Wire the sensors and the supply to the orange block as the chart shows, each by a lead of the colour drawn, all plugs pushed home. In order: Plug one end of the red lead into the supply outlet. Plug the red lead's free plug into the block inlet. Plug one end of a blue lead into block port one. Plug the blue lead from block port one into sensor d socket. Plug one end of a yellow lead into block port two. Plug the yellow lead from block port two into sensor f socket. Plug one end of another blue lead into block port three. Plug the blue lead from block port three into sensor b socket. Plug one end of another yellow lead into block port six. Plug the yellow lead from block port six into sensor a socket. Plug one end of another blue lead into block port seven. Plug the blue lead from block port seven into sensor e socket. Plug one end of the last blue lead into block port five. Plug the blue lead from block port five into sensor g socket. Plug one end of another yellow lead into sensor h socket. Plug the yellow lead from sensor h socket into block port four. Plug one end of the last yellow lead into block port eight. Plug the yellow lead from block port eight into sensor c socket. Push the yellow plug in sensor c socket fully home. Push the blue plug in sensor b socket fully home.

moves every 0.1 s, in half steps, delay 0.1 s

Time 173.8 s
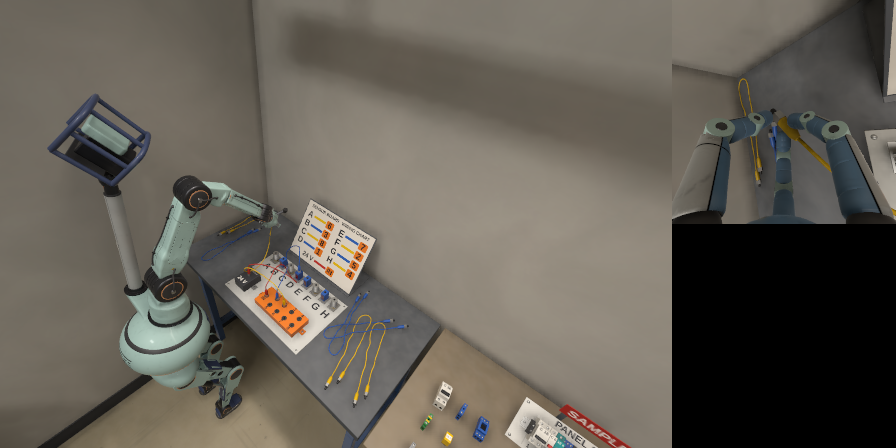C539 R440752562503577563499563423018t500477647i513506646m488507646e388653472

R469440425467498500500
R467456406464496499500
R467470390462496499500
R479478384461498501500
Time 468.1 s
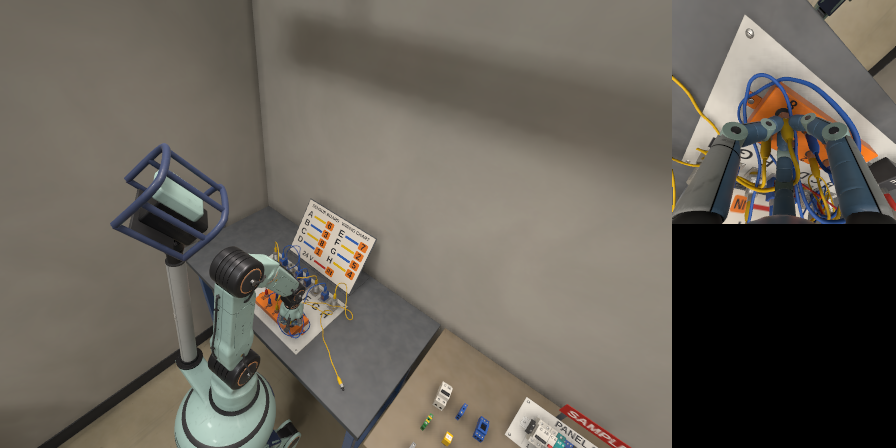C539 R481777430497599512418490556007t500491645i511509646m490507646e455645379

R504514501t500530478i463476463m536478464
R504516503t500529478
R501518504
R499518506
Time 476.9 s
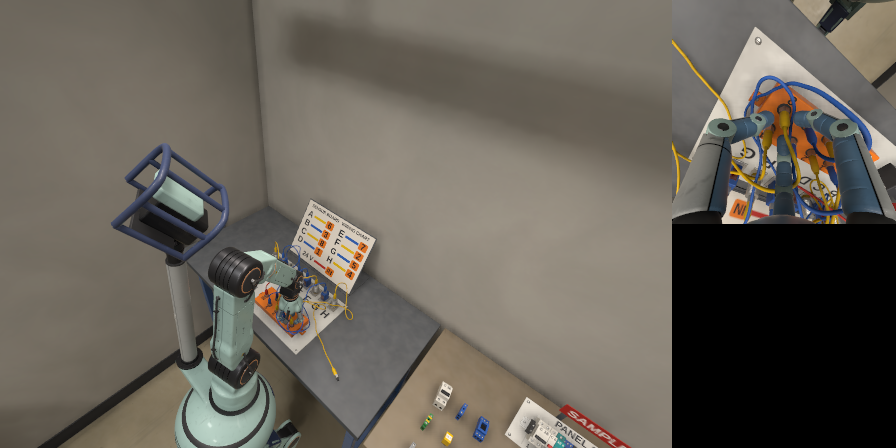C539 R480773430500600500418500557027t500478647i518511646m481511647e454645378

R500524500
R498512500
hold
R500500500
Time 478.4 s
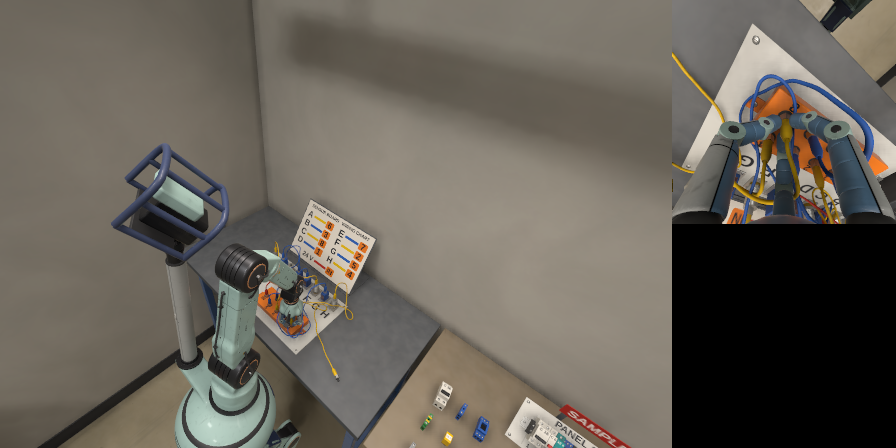C539 R481778430500600500418500557012t500489646i513508647m486508647e456646383

R500502500t500501500i499499500m502499500
R500506500t500513493i483490490m518490490
R500508500t500523485i471483477m531483478
R500510498t500531476i462478463m539478463
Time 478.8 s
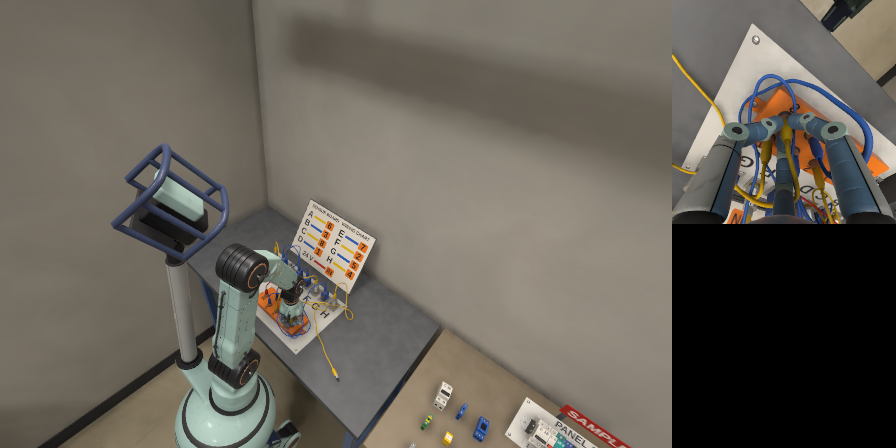C539 R481778430500600500418500557007t500492646i511506646m488507646e457646383

R502512498
R502512500t500529478m538479465
R499514504
R497516504
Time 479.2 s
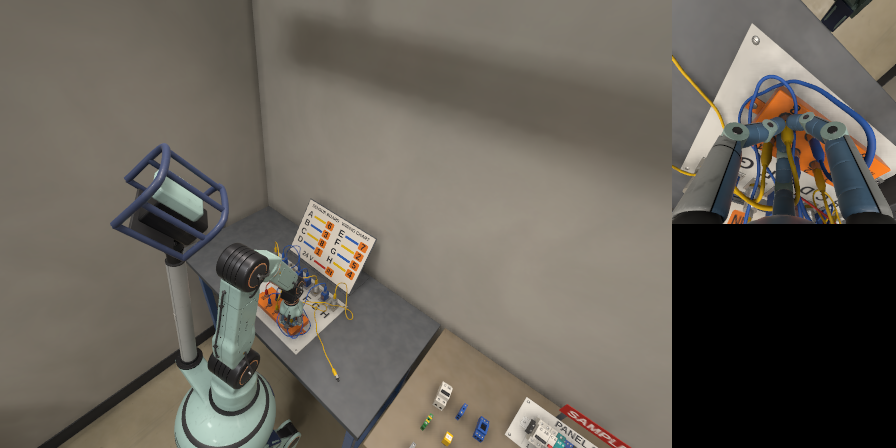C539 R481779430500600500418500557006t500493645i511505645m488506645e457646384

R496516501
R496518499
R498518498
R500518498
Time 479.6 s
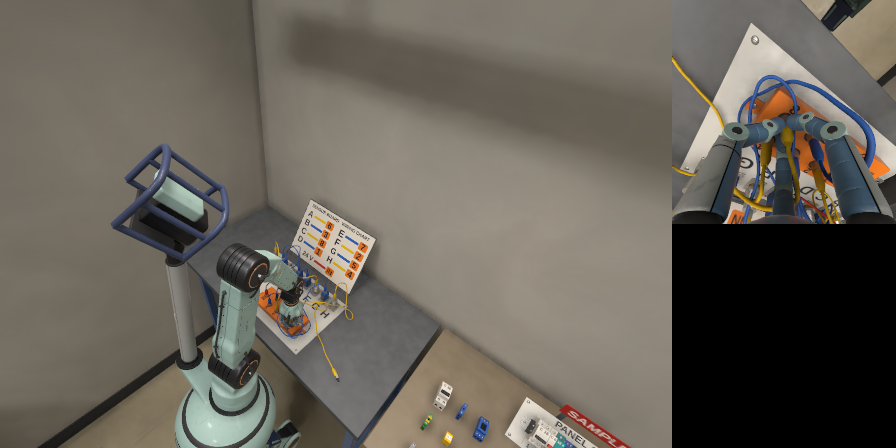C539 R481779430500600501418500557006t500493645i510505645m488506645e457646384

R502520500
hold
R500518502
R498516502
R498514502
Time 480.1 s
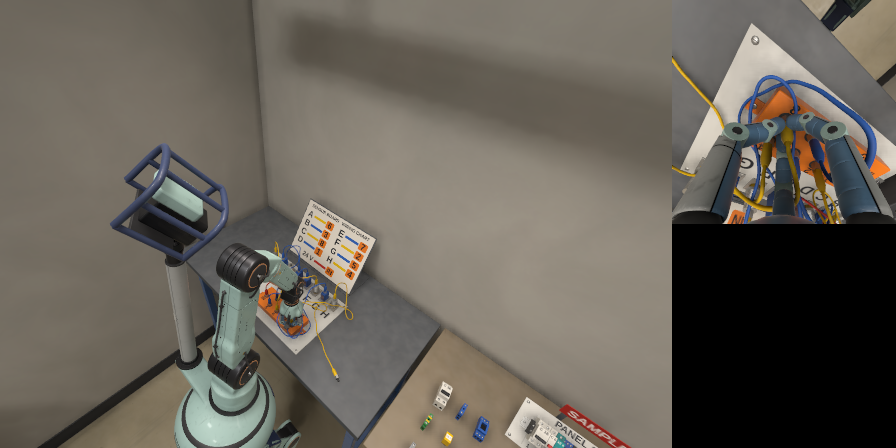C539 R481779430500600501418500557006t500493645i511506645m488506645e457646384

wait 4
R500508502t500525482i467481470m534481470
R500504502t500509492i482490486m519490486
R498502502t500490500i503502498m499502498
R500500500t500483502i511507501m491507501
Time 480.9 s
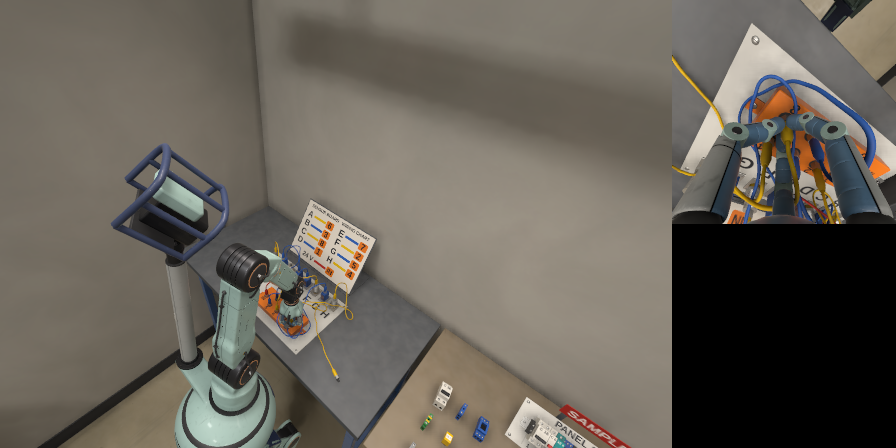C539 R481779430500600500418500557006t500492645i511505645m488506645e457646384

R500498500t500483503i512509502m490508502
R500494500t500489502m490508503
Rt500497500i504503501m492506501
R500496500m494505501
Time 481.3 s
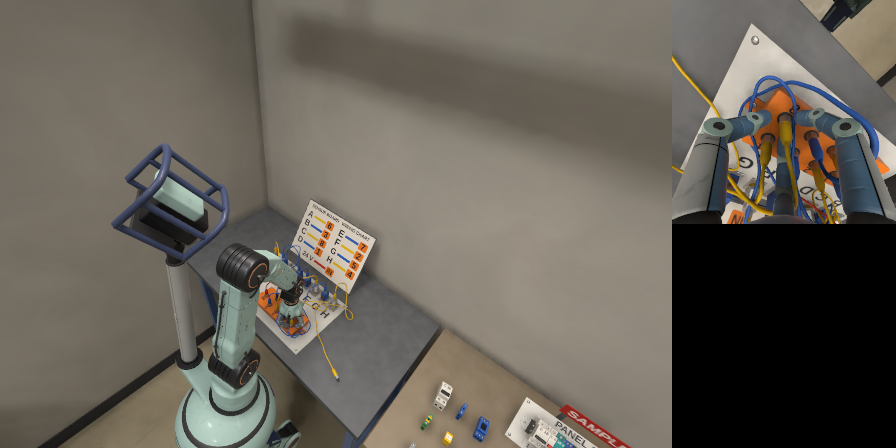C539 R481778430500600500417500557035t500474647i522513646m478512647e456646383

Rt500501500i499500501
R500498502
Ri499499500m499501500
hold
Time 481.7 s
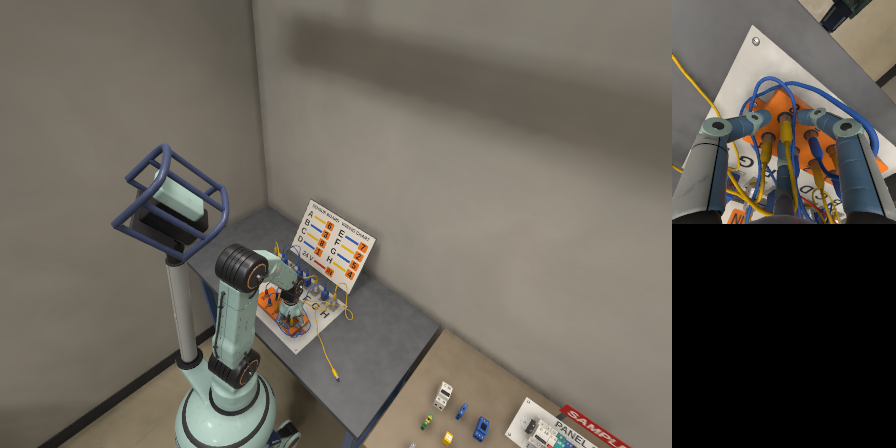C539 R481778430500600500418500557037t500475647i521513647m475515647e456646383

Rm500500501
Rm501500500
Rm501500500
Rm501500500
R500496500t500504500i497499500m504498500
R500478500t500508497i489494495m511493495
R500456502t500503500i498499500m503498500
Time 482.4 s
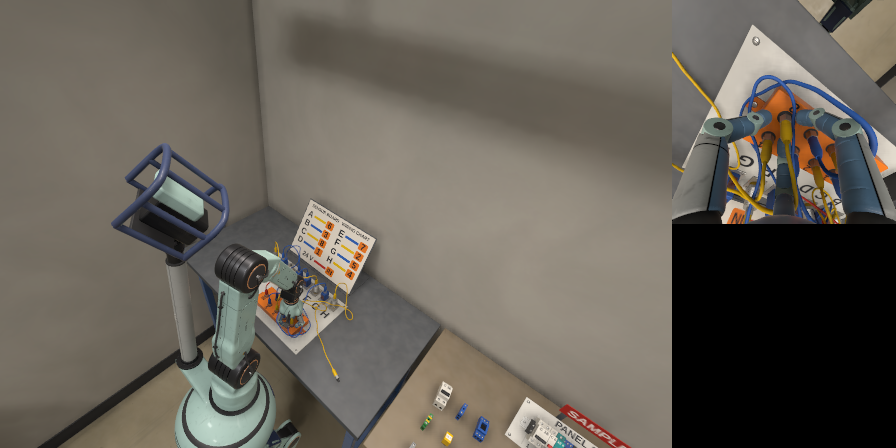C539 R481776430500600500418500557026t500478646i518511646m482510646e455646381

R500428502t500510496i487492494m513493494
R500406500t500517492i480488488m521489488
R503390496498500502500t500497501i505502502m496503502
R512388492492504501500i512507506
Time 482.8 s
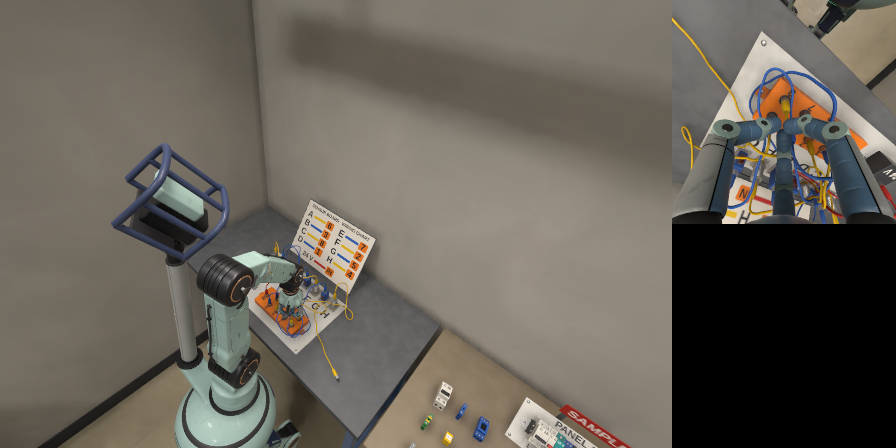C539 R481757430500600500418500557001t500489642i507503641m493503641e447644367

R533416474474514495500t500489505
R557454454457524488500
R578482439452528483500
R586498429455526479500
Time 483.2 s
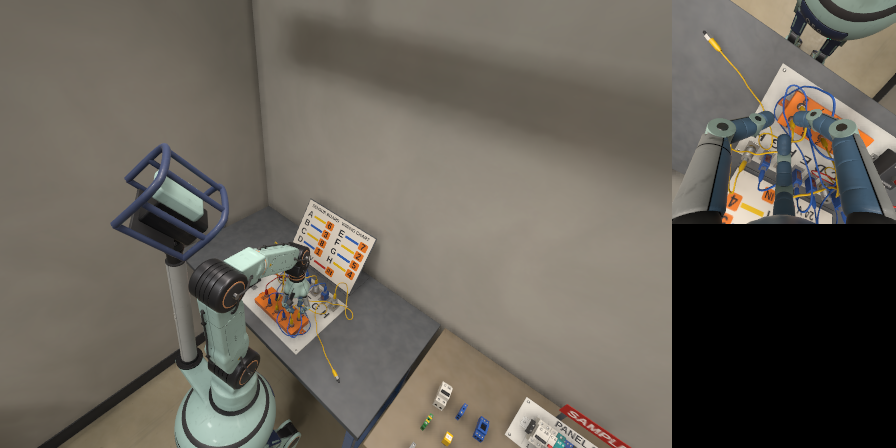C539 R492744420506597475428521566027t500478647i518511647m482511647e448644369

R590506421458522474500
R590514421461520468500
R583532428463518467500
R573554438468516466500
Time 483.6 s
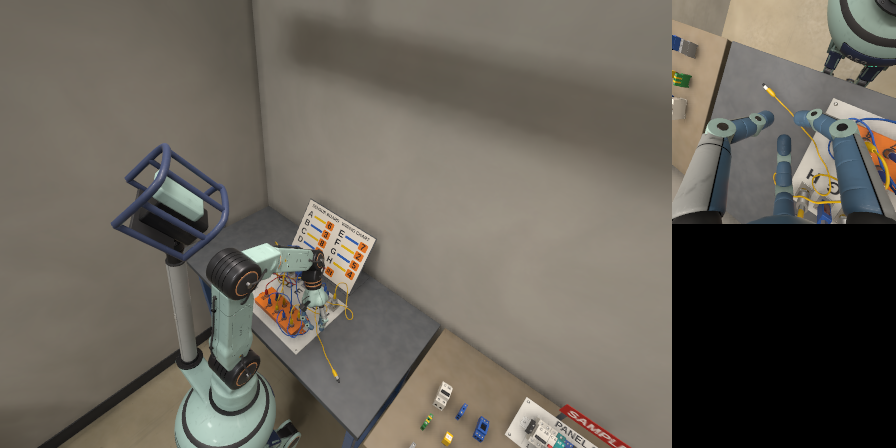C539 R512747403518583448447553566027t500478647i519511647m482511647e455645380

R553580453474512467500
R537596466479508470500
R525598476483504472500
R515592483488502475500
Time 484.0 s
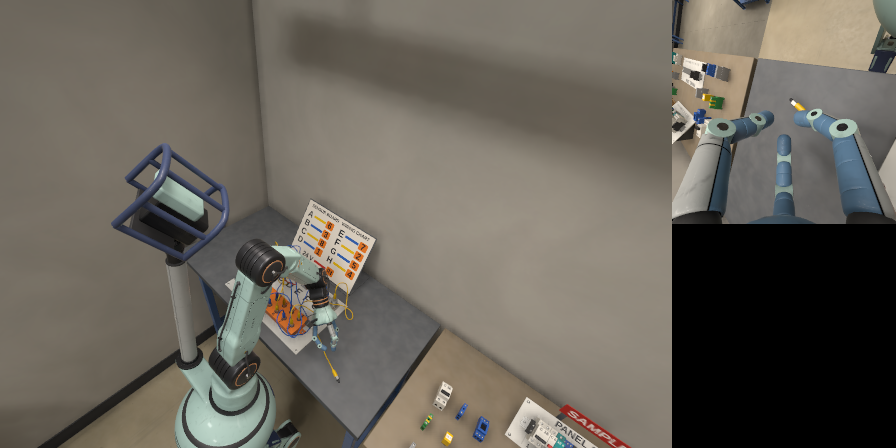C539 R522766395531568434466573559027t500478647i519511647m482511647e470653397

R508576487495500485500
R504560489
R503542492500500500500
R503526496
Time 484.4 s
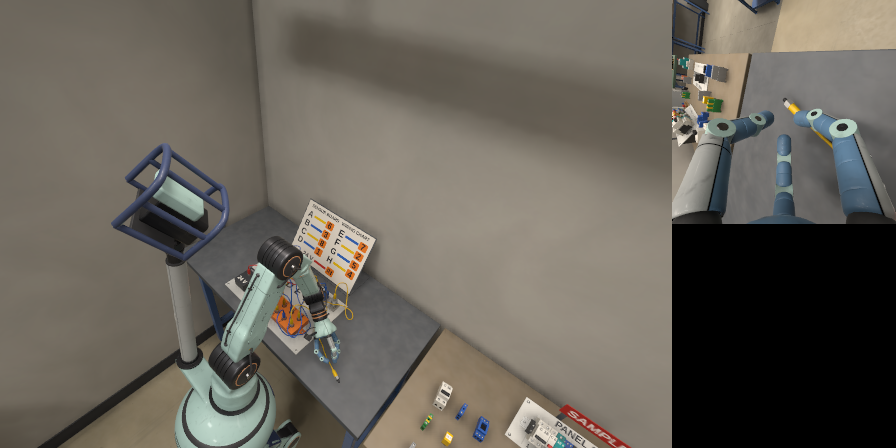C539 R523778393535564432471577557027t500478647i519511647m482511647e477659406

R502514498
hold
hold
hold
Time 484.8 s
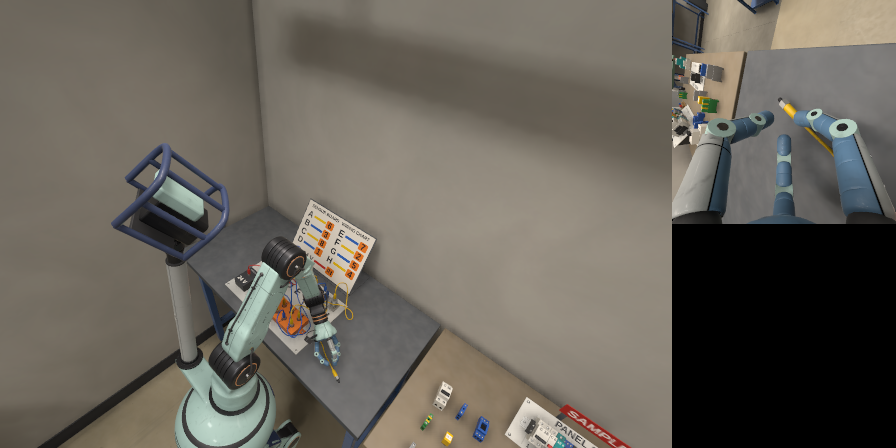C539 R523781392535564432471577557027t500478647i519511647m482511647e479661408

hold
R508512479500498500500
R515526462
R512528470500498500500
R506526487
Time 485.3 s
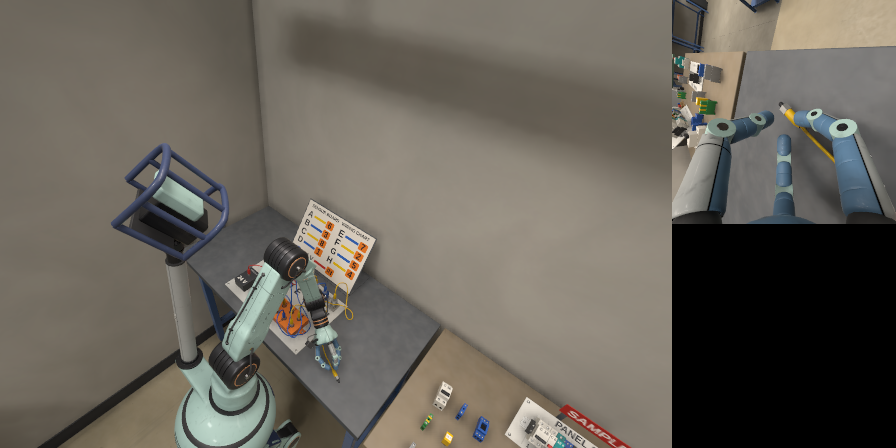C539 R526785387535564432470577557027t500478647i519511647m482511647e483663408

R503522494
R503520494
R503516496
R500512498
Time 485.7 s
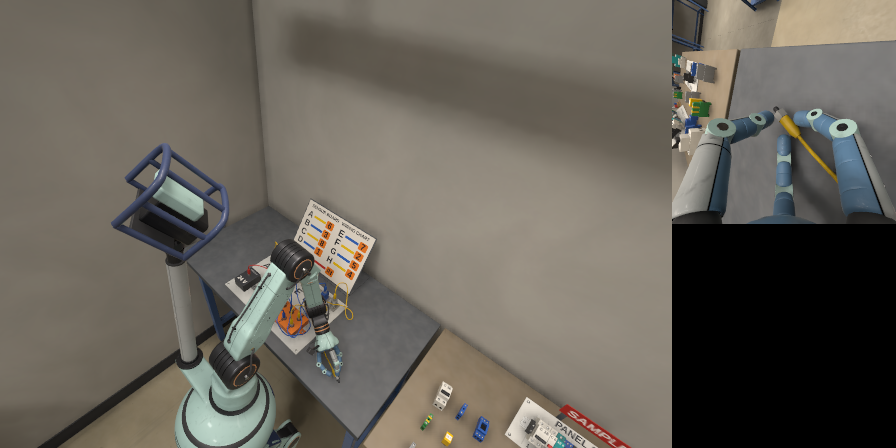C539 R526789386536564432470577557027t500478647i519511647m482511647e485666410

hold
Ri500504501m499504501
R503506496i501506501m499506501
Ri501506502
Rt500499500i489498501m511497501
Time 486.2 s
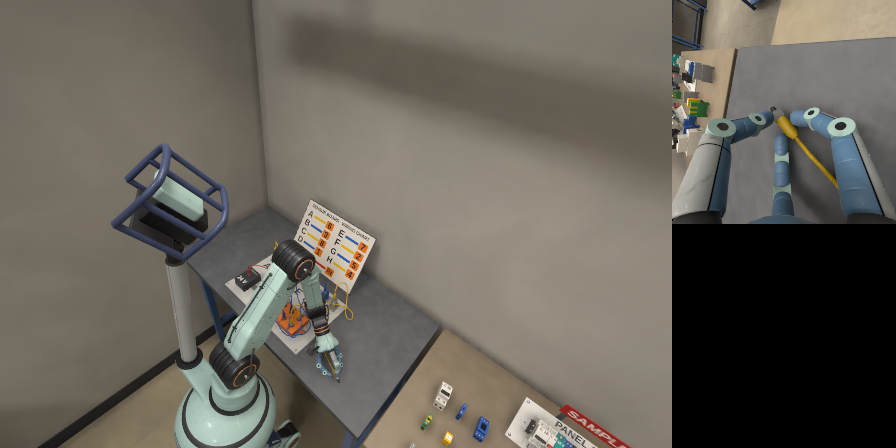C539 R526790386536564432470577557024t500478647i518507645m482507645e486666410

Ri484495496m516495496
Ri486496495m514496495
Ri491501497m509501497
hold
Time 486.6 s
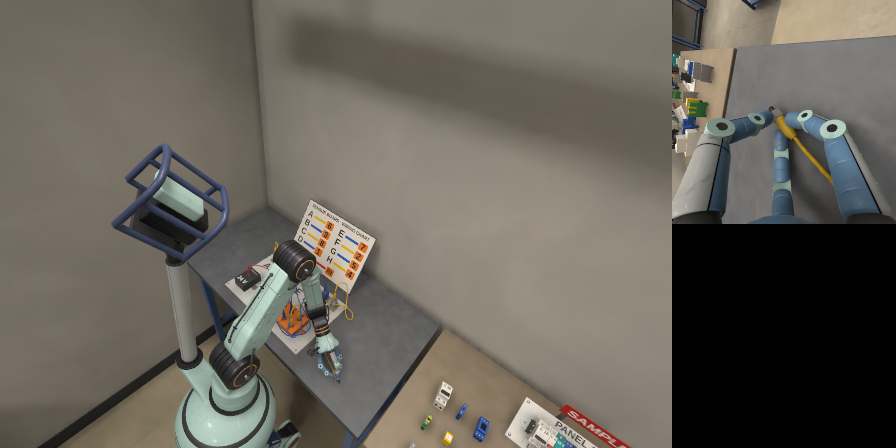C539 R527791385536564432470577557016t500477647i512503646m487503646e487667411

Rm508503498
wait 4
R500490500
R498476500
R496458499
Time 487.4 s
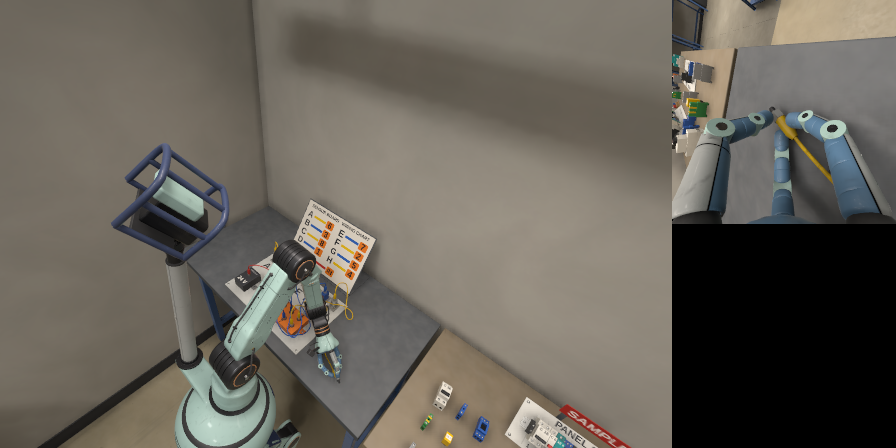C539 R527789385536564432470577557017t500477647i512505646m487506647e485665409

R494442501
R488424500504502501500
R482412499508504499500
R476406498512506500500
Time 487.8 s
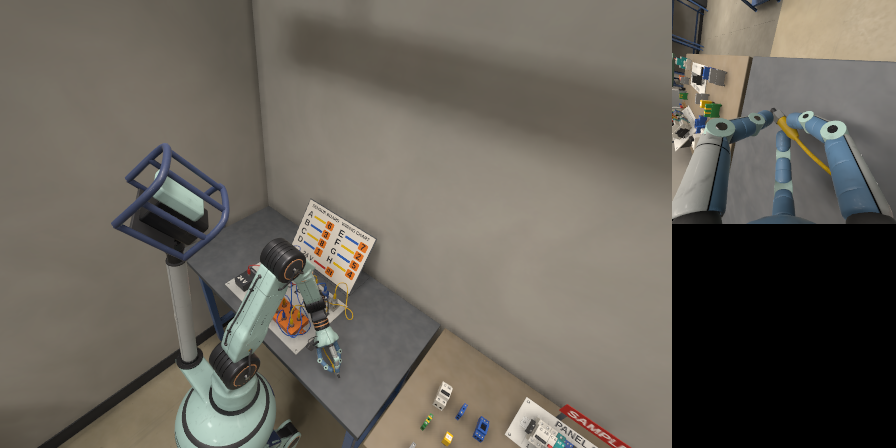C539 R525775386535566434470575559017t500477647i512505646m487507647e473654397

R474406499514506501500
R471404501516508501500
R469404504518508501500
R466400510520510502500
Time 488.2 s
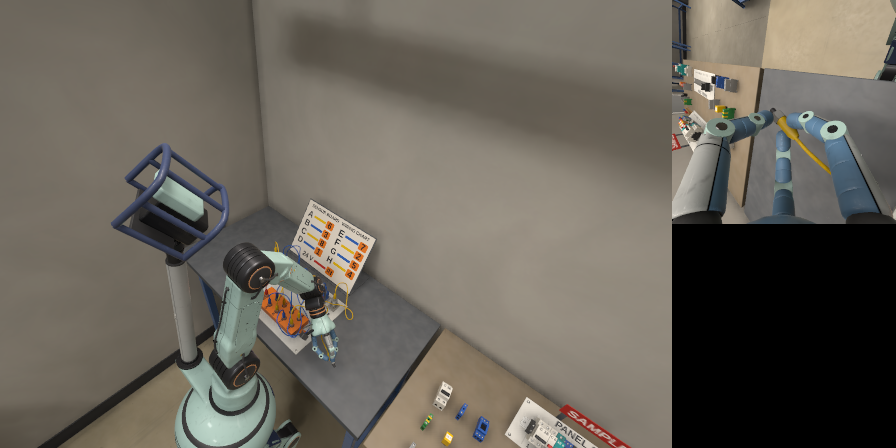C539 R518753386532574441473567569017t500477647i512505646m487507647e453645377

R460398517522510502500
R452400530526512503500
R445406545530514502500
R437422564534514502500
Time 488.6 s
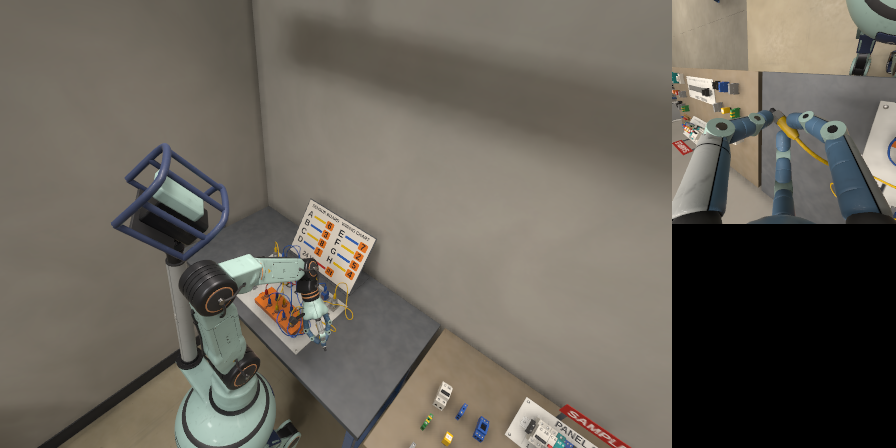C539 R508732391527584454478552583017t500477647i512505646m487507647e437644358

R434442579536516505500
R436464592534516504500
R438478602536516503500
R441490609536516503500
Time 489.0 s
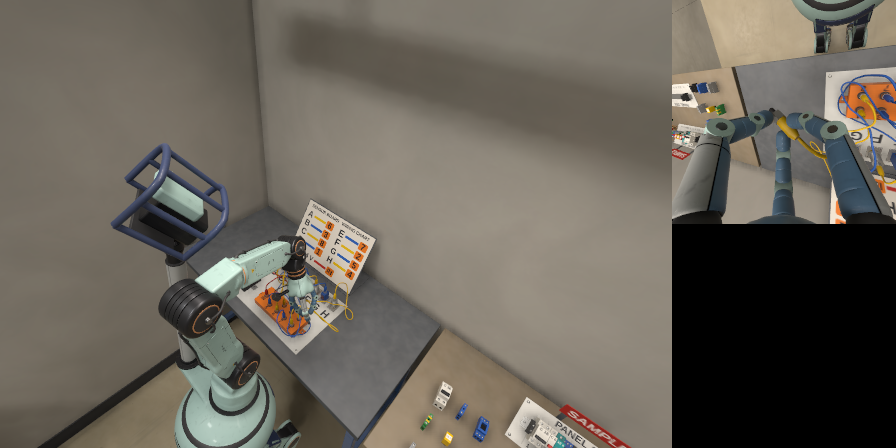C539 R493721409522594475487528595018t500477647i512505646m487507647e439645350

R445498610534514504500
R446500616534514504500
R451502619536514503500
R455506622536514503500
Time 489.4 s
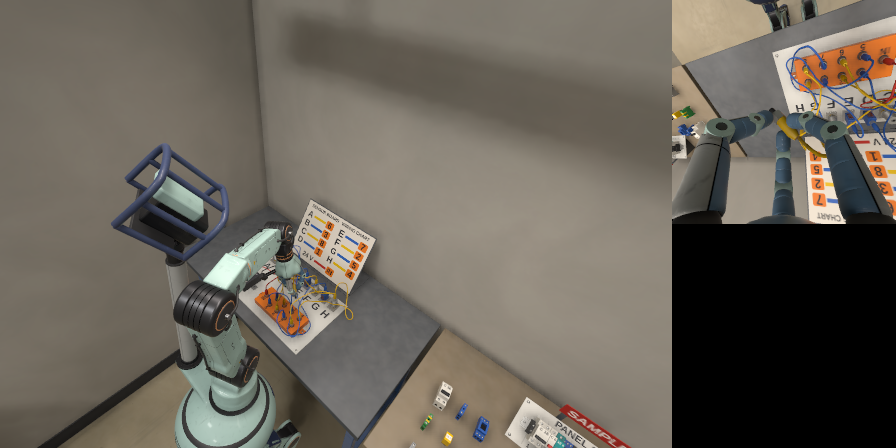C539 R481720434520598497497504600018t500477647i512505646m487507647e447645354

R459510623534514502500
R465518624536514503500
R469526622536514503500
R476538620536514503500
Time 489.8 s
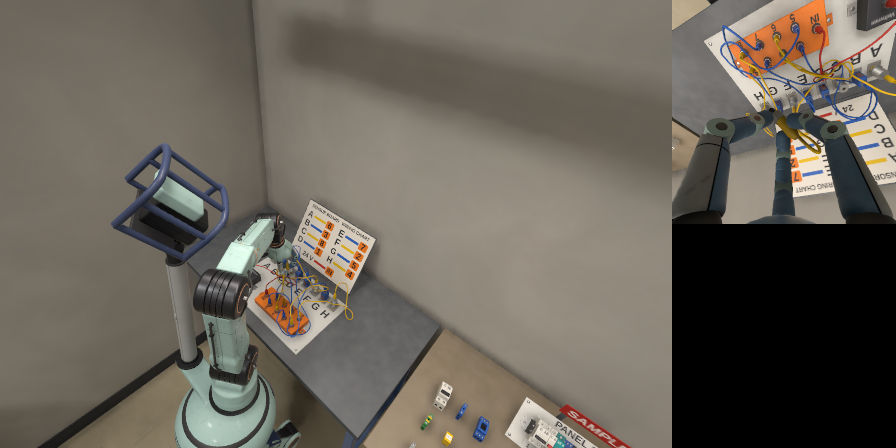C539 R472722461519596519508479597018t500477647i512505646m487507647e452644366

R482550619536512503500
R490564610534512502500
R495576603535512500500
R501584592535512500500
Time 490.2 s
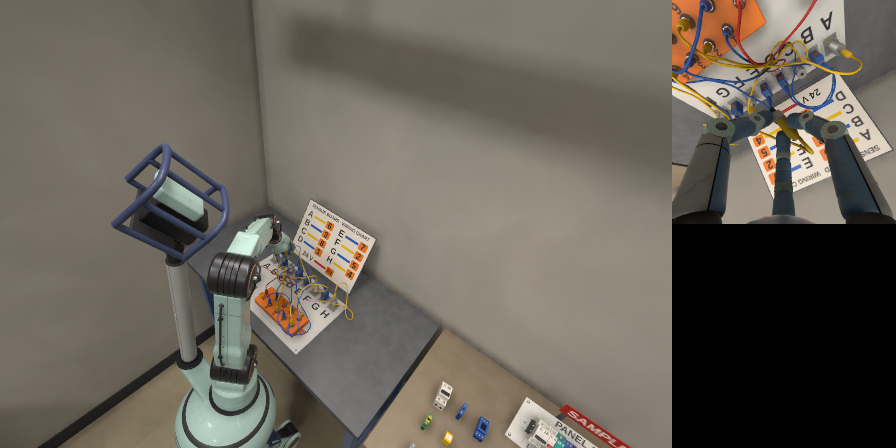C539 R469733486521589540518456588018t500477647i512505646m487507647e453645382

R504584578532512502500
R505576560526510501500
R504566545522506502500
R504556535518506501500
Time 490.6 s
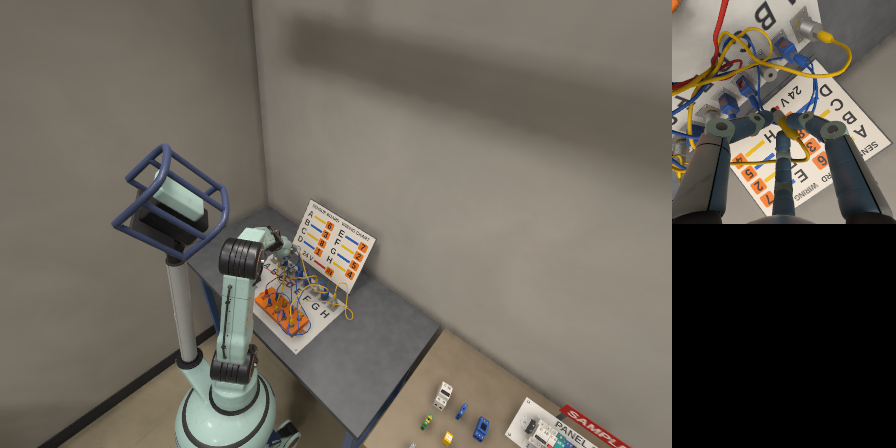C539 R470750502525579556525439576018t500477647i512505646m487506647e454650398

R501550527514504501500
R500552520
R501554514504500501500
R501542508
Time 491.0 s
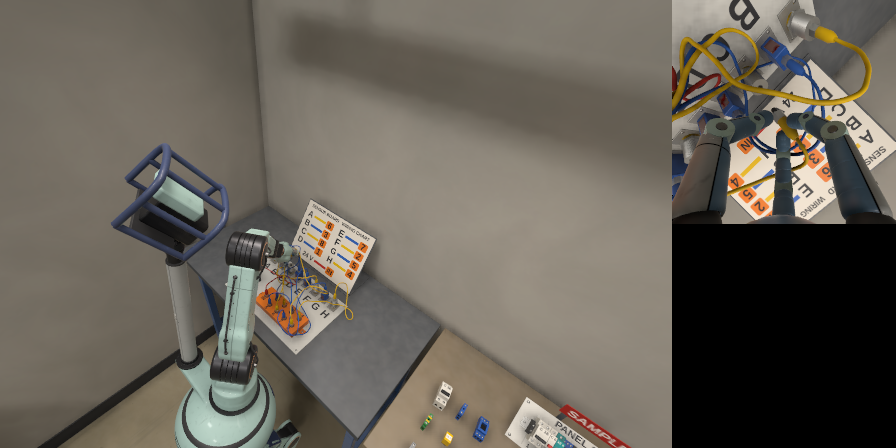C539 R470761508525575561527434570018t500477647i512505646m487506647e455654408

R500530502
R498514500
hold
R500500500
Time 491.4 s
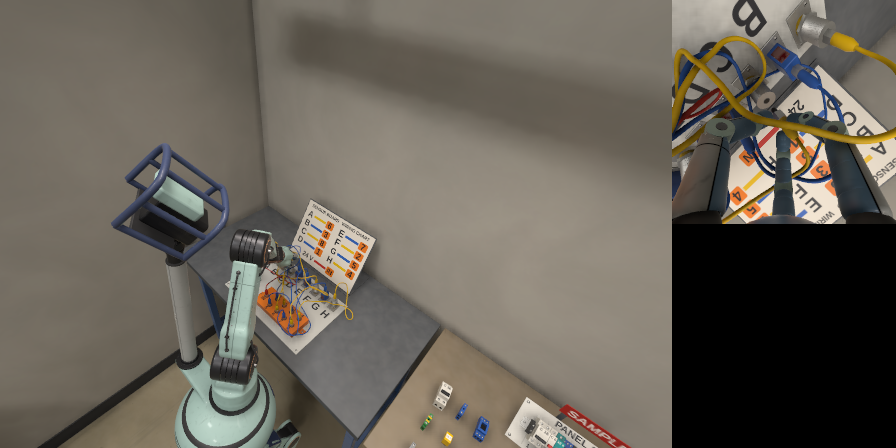C539 R470766508525574562527433569018t500477647i512505646m487506647e455656411

hold
hold
R496506497493500503500
R491510494491500506500
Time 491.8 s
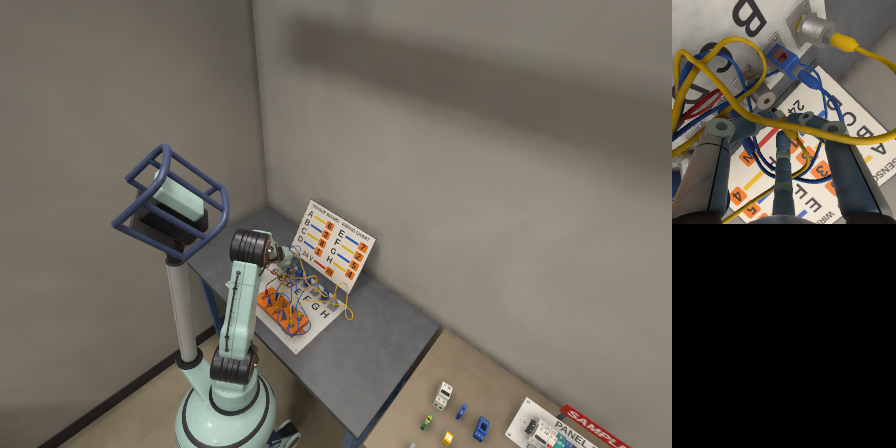C539 R470767508525576561527435571018t500477647i512505646m487506647e455656411

R491510496493500505500
R496510499
R502510502
R504508503
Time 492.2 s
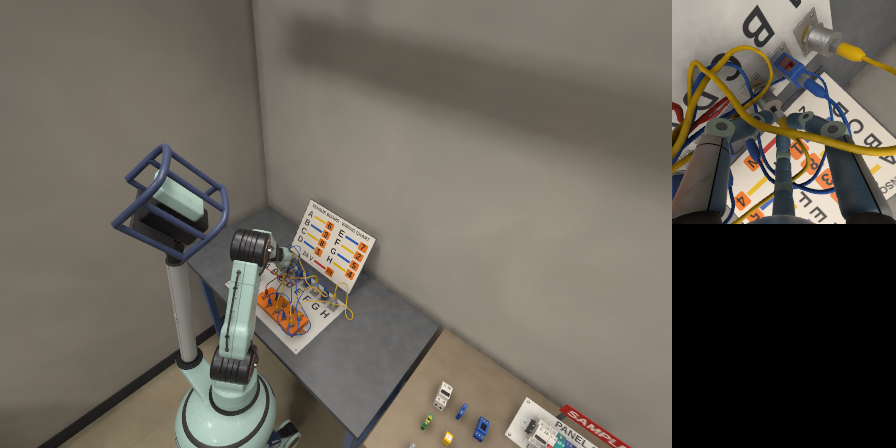C539 R469769508523578558529437572018t500477647i512505646m487506647e455656412

R506506503
R504506503
R502504500
R500504500
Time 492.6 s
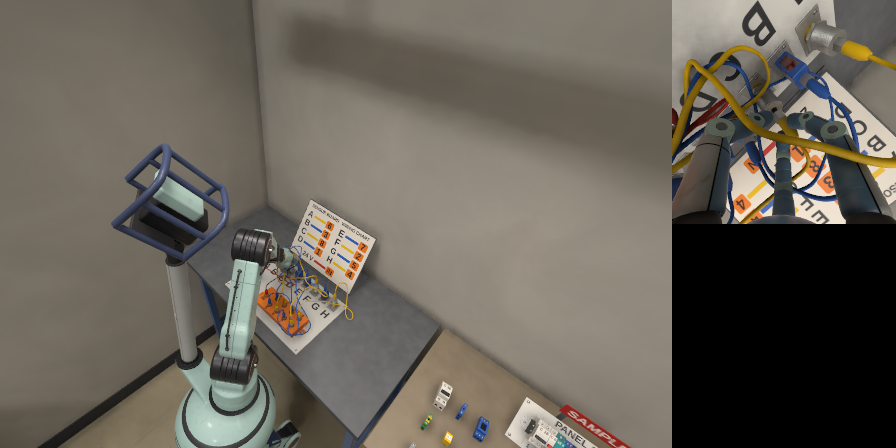C539 R470770508523578558529437573018t500477647i512506646m487507647e455657413

hold
R500502500
hold
hold
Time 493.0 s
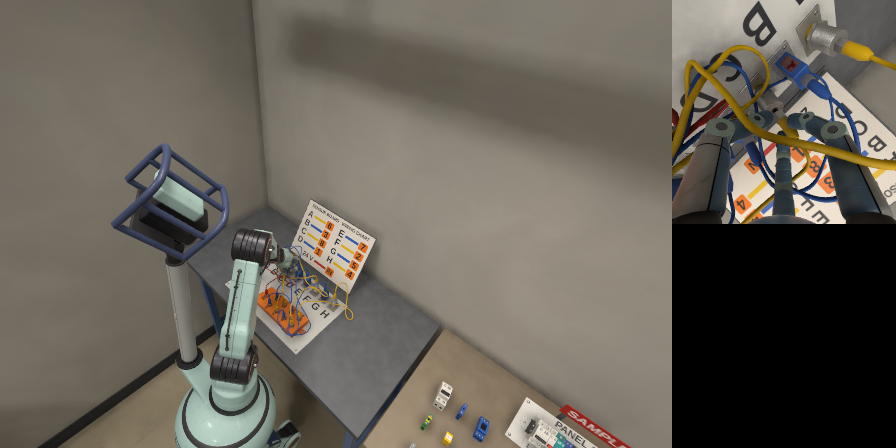C539 R470771508523578558529437572018t500477647i512506647m487507647e455657413

hold
R500504500
R498508500
R498510500
R500512500
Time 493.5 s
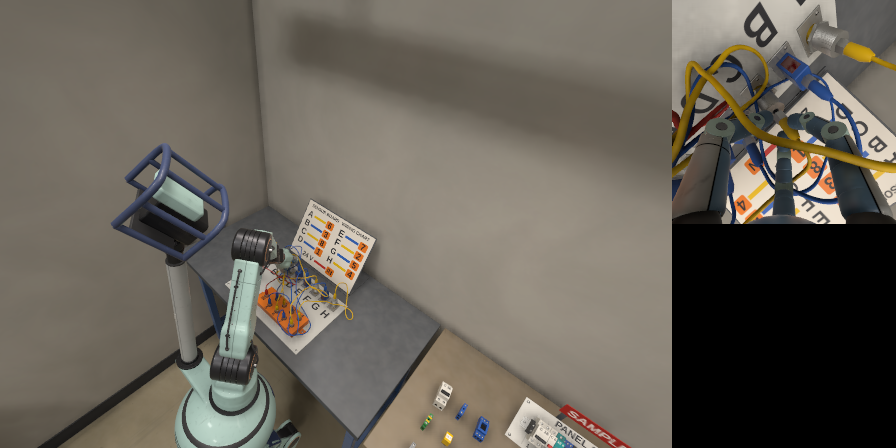C539 R469771508523578558529437572018t500477647i512507647m487508647e455657414

R500510500500500502500
hold
hold
hold
hold
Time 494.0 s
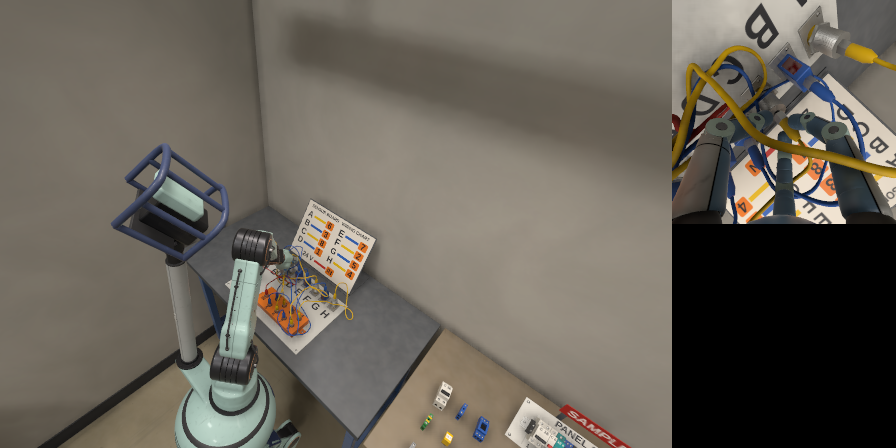C539 R469772508523578559529437572019t500477647i512507647m487509647e455657414

R500502500498500502500i510505500m492504499
R502498500496500501500i512506500m490504499
R504496501489500502500i512506499m490504499
R502494502485500505500i504502500m493503500
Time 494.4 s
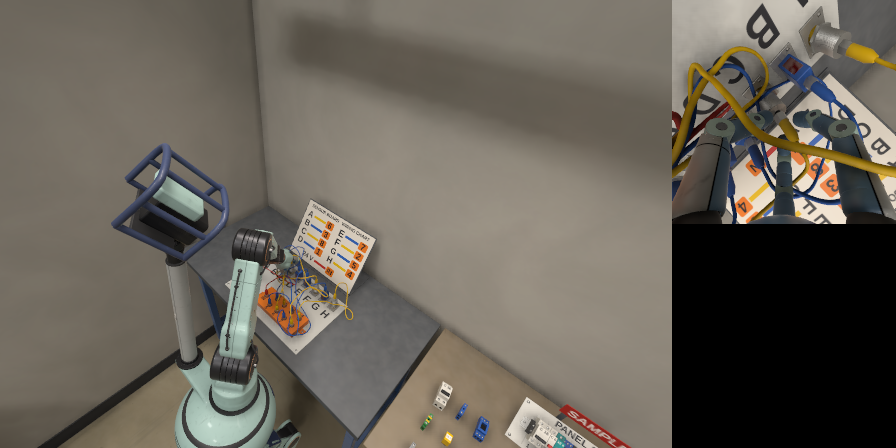C539 R470771508522580555530440575031t500477647i521512646m479512646e455657414

R500496502484500507500i499500500m495502500
R502498502482500507500m497502501
R503498505478500508500m499501501
R501498506469500513500i499499500
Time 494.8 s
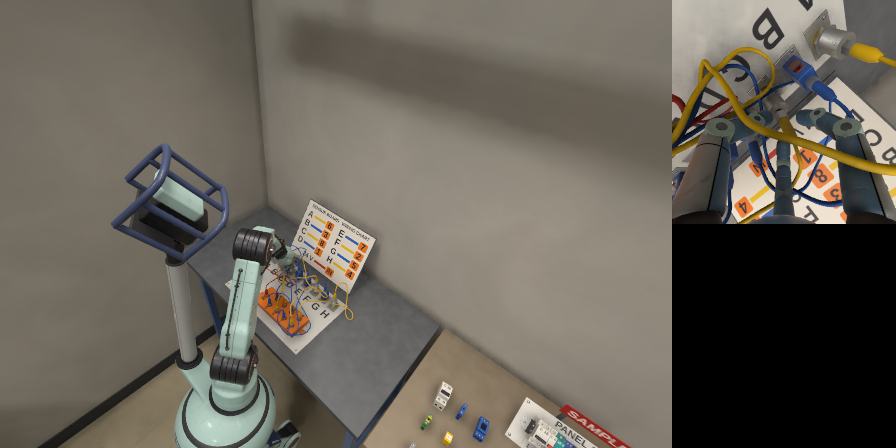C539 R470771508518588544533453582033t500477647i521512646m476513646e456658415

R501498506463500515500m501500500
R502498511458500519500m501500500
R505500517454498520500m502500500
R505502517458498519500
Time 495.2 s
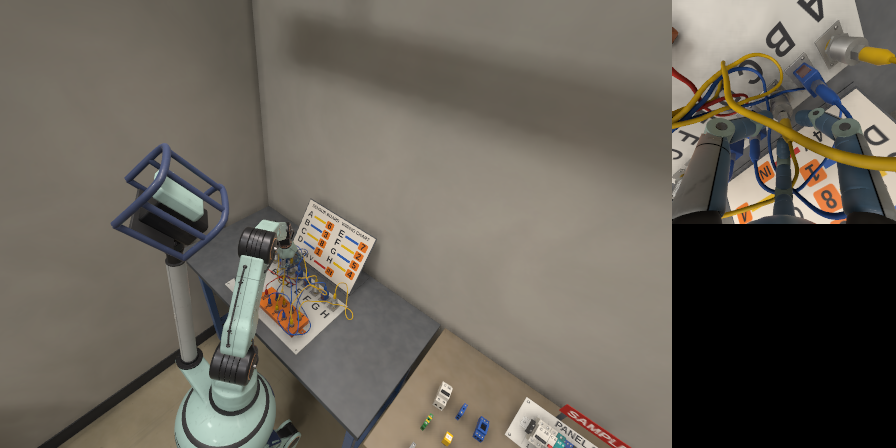C539 R470771509506599515537484592031t500477647i520511646m478512646e458666425

R504504513471500513500m502500501
R503502505484500507500
hold
R502502500498500500500i500500501
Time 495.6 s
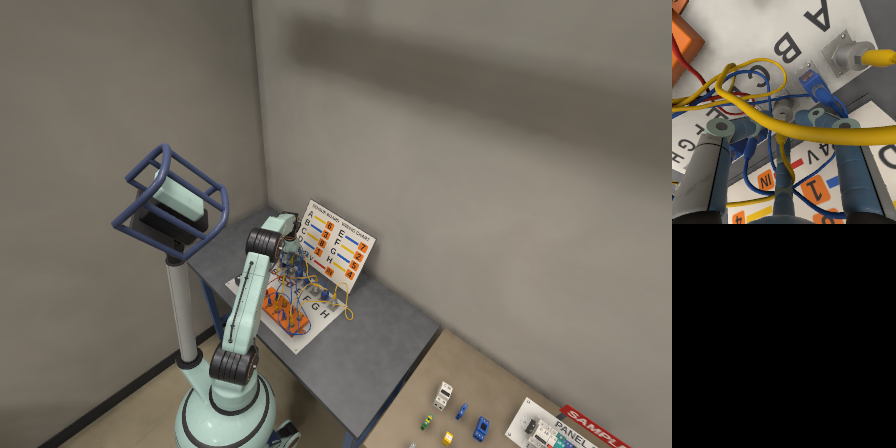C539 R470771510500600501537499593030t500477647i520511646m480511647e460672431

hold
R502502502
R502502500498500500500m500502500
hold
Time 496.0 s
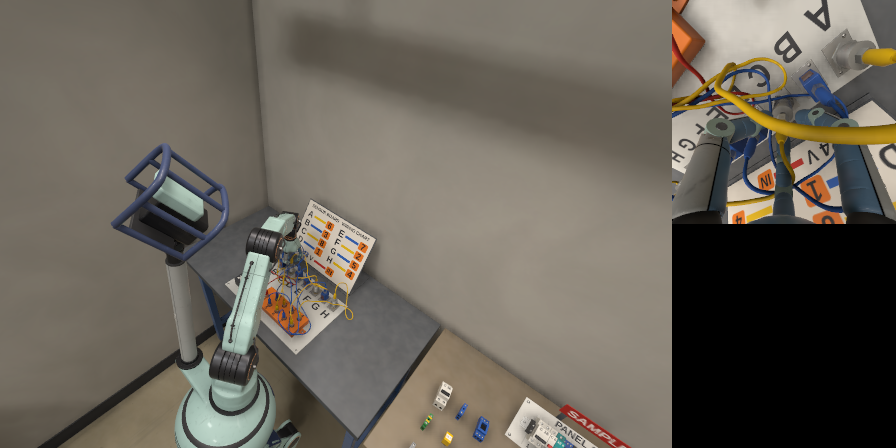C539 R471771510500600500537500593030t500477647i520512647m480511647e460672432

Rm499502500
Ri499500499
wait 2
Rm499502500
Ri500501500
Rt500503500i498499500m501500500
Rt500505500i496498500m504498500
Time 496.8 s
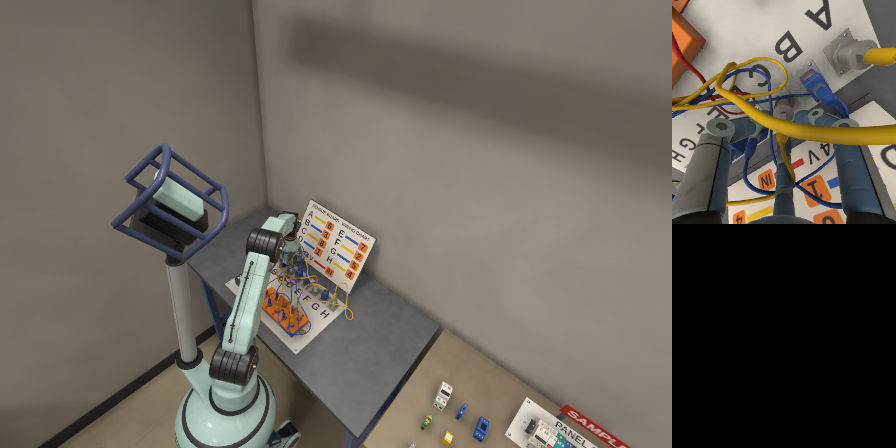C539 R471771510500600500537500593029t500478647i519512646m480512647e460672432

R500502498t500505500
Rt500505500i496497500m504498500
Rt500505500i496497500m504498500
R500502500t500505500i496497500m504497500
